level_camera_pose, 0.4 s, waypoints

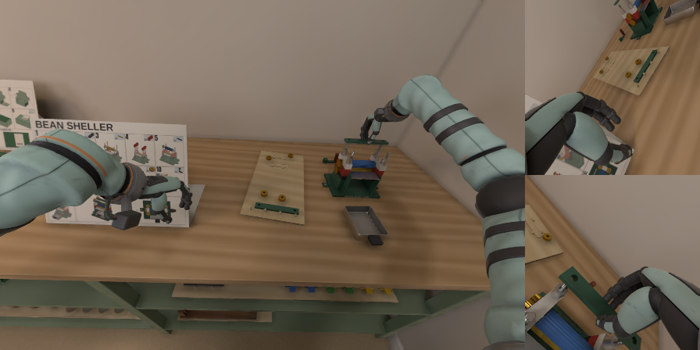R 375 277 557, 1 100 -1, 0 1 100, 16, tips 12 24 104, 20 53 105, 5 53 105. L -174 313 250, 0 100 0, -44 0 -90, 30, tips 12 -18 105, 20 -61 105, 5 -61 105. Base. Camera 475, 3 63 78, 100 -4 0
R594569389501600499500501600016t500500500i500500500m500500500 L456578312500600500456500410030t500500500i500500500m500500500 B500500500

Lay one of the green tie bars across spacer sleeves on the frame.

R594570389501600500500500600002t502522492i498491497m500489495 Lt500499500
